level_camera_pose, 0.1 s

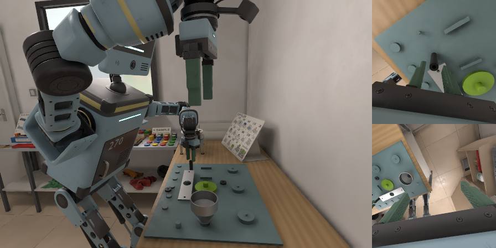R 31 24 363, 0 100 0, -29 0 -96, 110. L 9 421 1001, 0 100 0, 66 0 -75, 35. Base. Camera 517, -1 21 98, 100 4 0
R508506341500600500471500404110 L502605500500600500566500425035 B500500500

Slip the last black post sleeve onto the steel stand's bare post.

L502609500500600500566500425035
